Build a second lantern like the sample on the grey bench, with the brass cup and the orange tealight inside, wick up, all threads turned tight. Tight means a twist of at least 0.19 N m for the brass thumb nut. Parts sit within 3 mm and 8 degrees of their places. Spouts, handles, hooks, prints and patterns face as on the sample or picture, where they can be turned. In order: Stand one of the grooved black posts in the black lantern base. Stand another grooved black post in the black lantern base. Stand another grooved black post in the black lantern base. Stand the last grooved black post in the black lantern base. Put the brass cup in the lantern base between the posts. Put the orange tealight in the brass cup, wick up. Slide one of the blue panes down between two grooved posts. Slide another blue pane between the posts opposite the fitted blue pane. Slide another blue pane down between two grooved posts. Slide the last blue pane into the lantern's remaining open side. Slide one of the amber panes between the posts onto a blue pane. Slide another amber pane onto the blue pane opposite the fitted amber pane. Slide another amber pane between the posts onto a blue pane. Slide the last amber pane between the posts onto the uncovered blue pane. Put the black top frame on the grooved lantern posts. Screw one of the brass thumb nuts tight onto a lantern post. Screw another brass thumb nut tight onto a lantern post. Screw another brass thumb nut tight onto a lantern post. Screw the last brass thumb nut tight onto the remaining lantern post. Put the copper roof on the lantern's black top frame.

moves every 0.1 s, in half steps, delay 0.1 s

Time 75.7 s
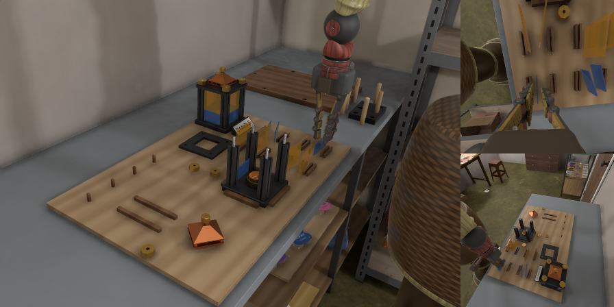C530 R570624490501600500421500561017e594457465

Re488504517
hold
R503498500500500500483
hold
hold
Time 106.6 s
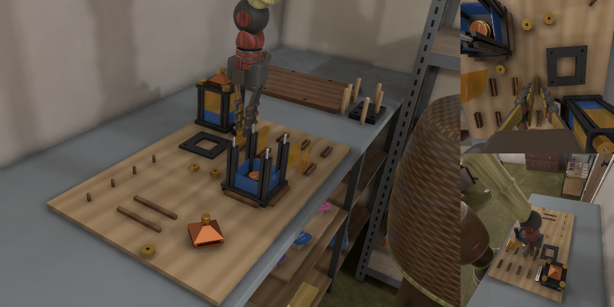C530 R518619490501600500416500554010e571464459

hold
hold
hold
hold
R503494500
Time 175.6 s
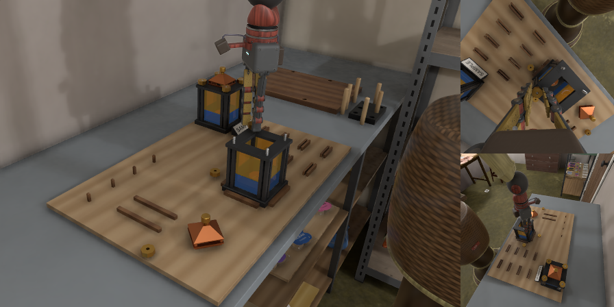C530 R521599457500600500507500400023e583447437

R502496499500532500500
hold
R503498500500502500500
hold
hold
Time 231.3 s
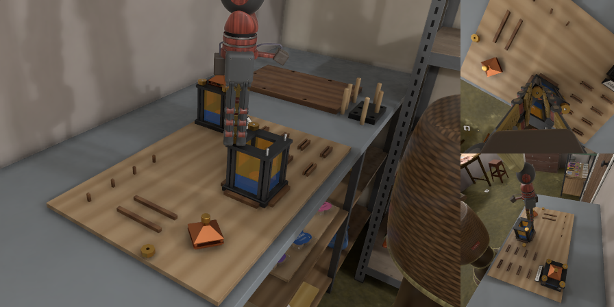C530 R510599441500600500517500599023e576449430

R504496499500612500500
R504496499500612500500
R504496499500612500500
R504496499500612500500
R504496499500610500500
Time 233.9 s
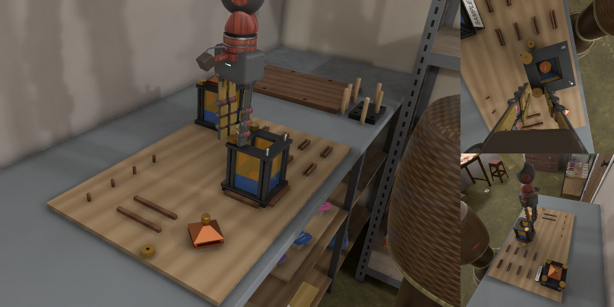C530 R510599441500600501581500441033e576449430

R503496500500390500500
R503496500500390500500
R504496499500390500500
R503496500500390500500
R503496500500390500500
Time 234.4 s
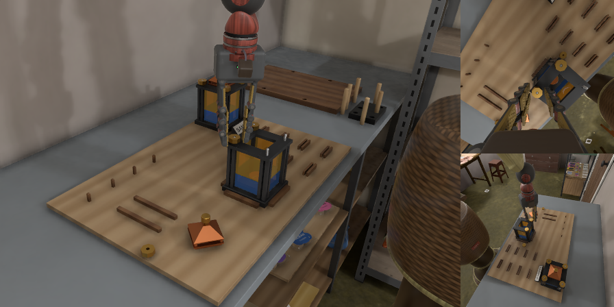C530 R510599441500600501594500534033e577449429

R503498500499390498500
R503496500499390498500
R503496500500390500500
R503496500500390500500
R504496499500390500500
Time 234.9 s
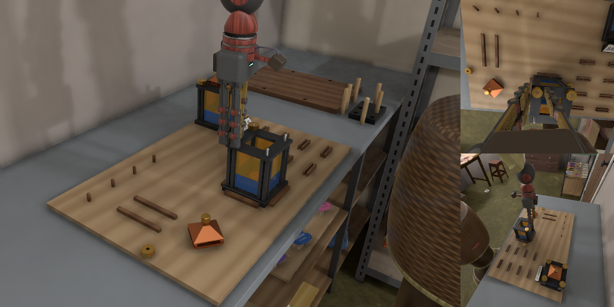C530 R510599441501600500525499597033e576449430

R503496500500390500500
R503496500498390501500
R503498500500390500500
R503498500500390500500
R503496500500390500500
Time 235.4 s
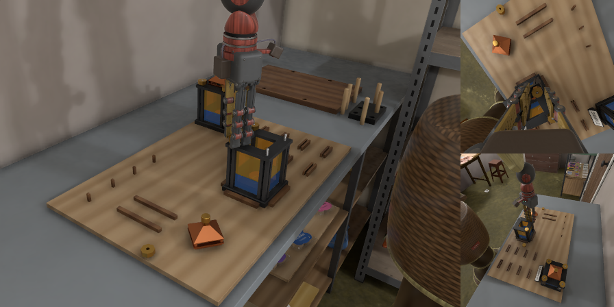C530 R510599441500600501434500575033e576449430

R503496500500390500500
R503496500500390500500
R504496499498390501500
R503496500498390501500
R503496500500390500500
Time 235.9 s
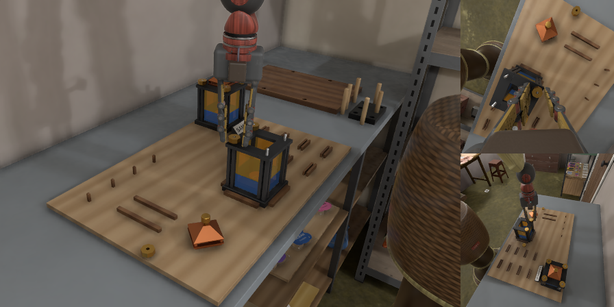C530 R510599441500600500401500488033e577449430

R503498500500390500500
R502496499500396500500
R503496500500424500500
R503496500500456500500
R504496499498482501500
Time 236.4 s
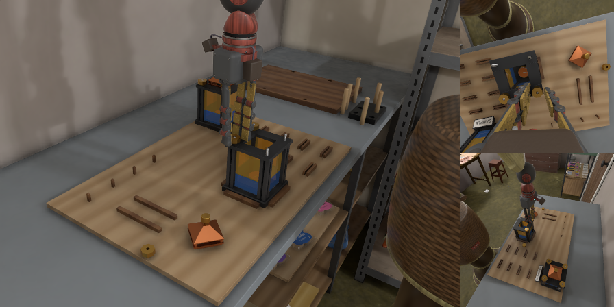C530 R510599441501600500435501424033e576449430

hold
hold
R503498500501500502483
hold
R503496500500500500500
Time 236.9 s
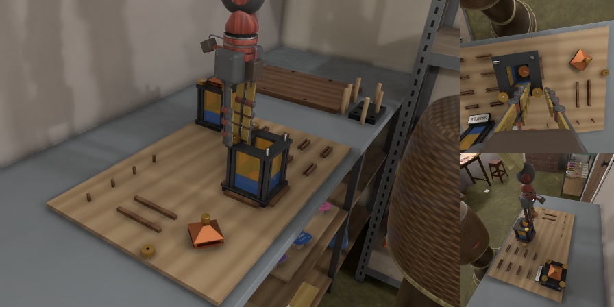C530 R510599441500600500437500422033e577449430

R503496500
hold
hold
hold
hold
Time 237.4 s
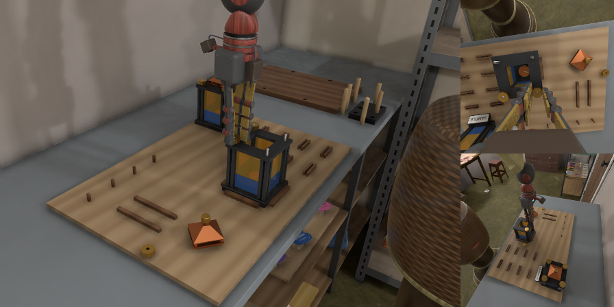C530 R510599441500600500437500422023e576449430

hold
hold
R503496500500508500500
R503496500500544500500
R503496500500584500500
R503496500500606500500
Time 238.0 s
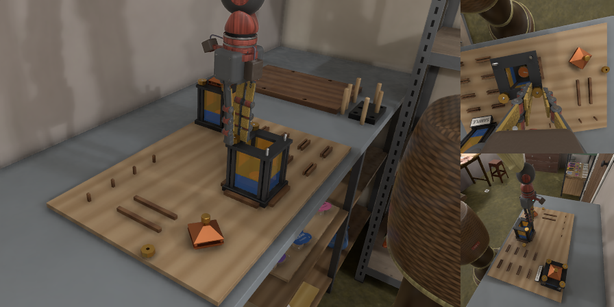C530 R510599441500600500423500436023e577449430

R503496500500610500500
R503496500500610500500
R503496500500612500500
R503496500500612500500
R503496500500612500500
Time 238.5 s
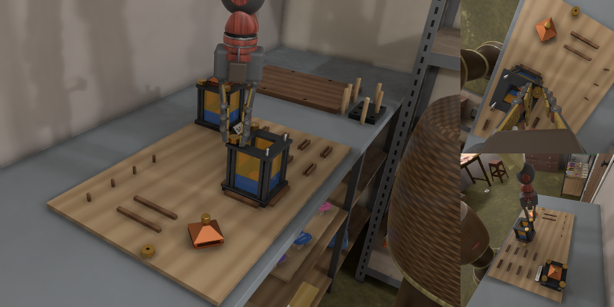C530 R510599441500600500404500528023e577449430

R503496500500610500500
R503496500500610500500
R503496500500612500500
R503496500500612500500
R503496500500612500500
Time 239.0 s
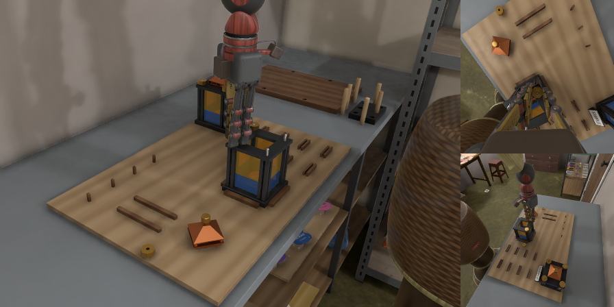C530 R510599441500600500470500595023e577449430

R504496499500612500500
R504496499500612500500
R504496499500610500500
R504496499500610500500
R504496499500612500500
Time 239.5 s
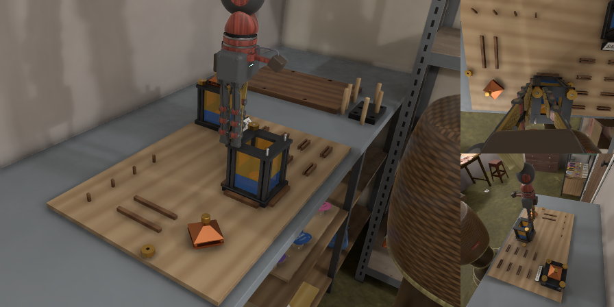C530 R510599441500600501562500578023e577449429

R504496499500612500500
R504496499500612500500
R504496499500612500500
R504496499500612500500
R504496499500612500500
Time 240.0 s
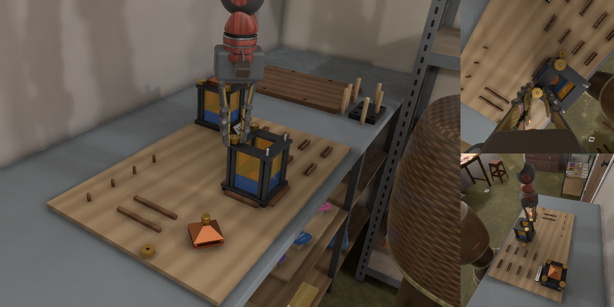C530 R510599441500600500600500491023e577449430

R504496499500610500500
R503496500500610500500
R503496500500612500500
R503496500500612500500
R503496500500604500510
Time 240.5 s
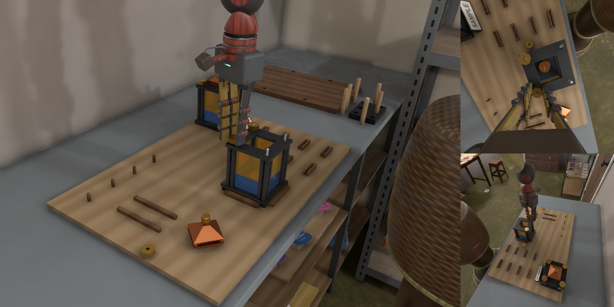C530 R510599441500600500548500412023e576449430

R503496500500570500500
R503496500500534500500
hold
hold
hold
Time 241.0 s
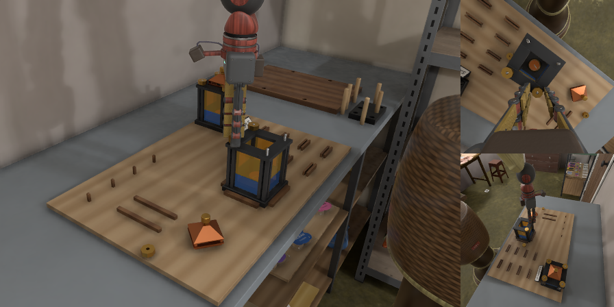C530 R510599441500600500507500400033e576449430

hold
hold
R504496499500456500500
R504496499500414500500
R503496500500392500500
R503498500500390500500
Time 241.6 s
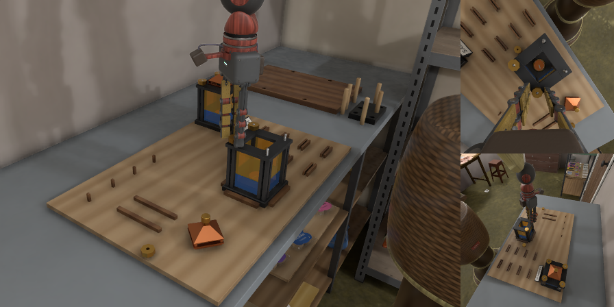C530 R510599441501600500552500415033e576449430

R503498500498388501500
R503496500498390501500
R503496500500390500500
R503496500500390500500
R503496500500390500500
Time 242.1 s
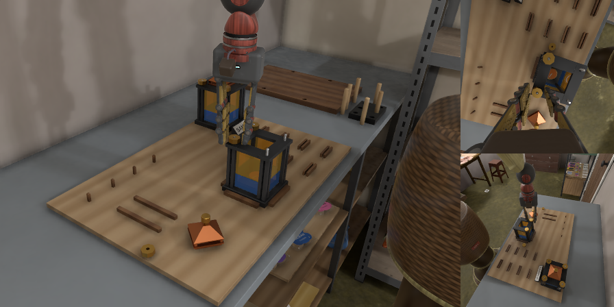C530 R510599441500600500600500496033e576449430

R503496500500390500500
R503496500500390500500
R504496499500390500500
R503496500500390500500
R503498500500388500500
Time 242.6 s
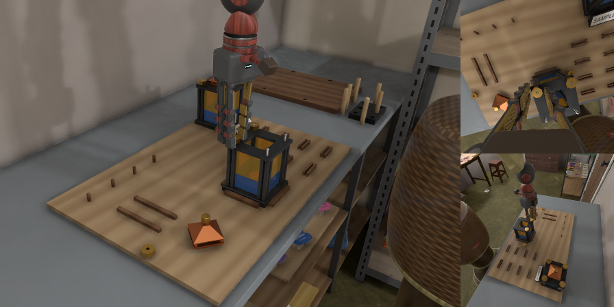C530 R510599441500600501560499580033e577449429

R503498500500388500500
R503496500500390500500
R503496500500390500500
R503496500500390500500
R503496500500390500500
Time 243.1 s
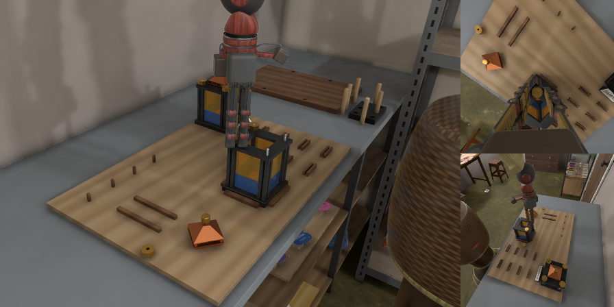C530 R510599441500600501467499594033e576449429

R503496500500390500500
R503496500500390500500
R504498499500390500500
R504496499500390500500
R503496500500394500500
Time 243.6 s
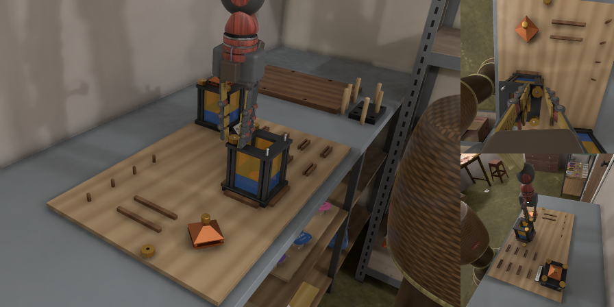C530 R510599441500600501403500525033e577449429

R502496499500422500500
R503498500500456500500
R503496500500482500500
R503496500
hold
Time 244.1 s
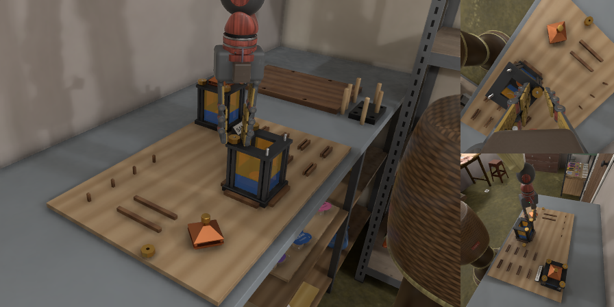C530 R510599441500600501401500487033e576449429

R503496500500500500483
hold
hold
hold
hold
hold
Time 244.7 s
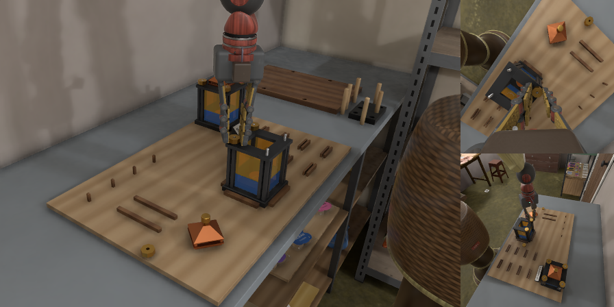C530 R510599441500600501401501487023e576449430

hold
hold
R504498499498508501490
R504498499498544501500
R504498499500584500500
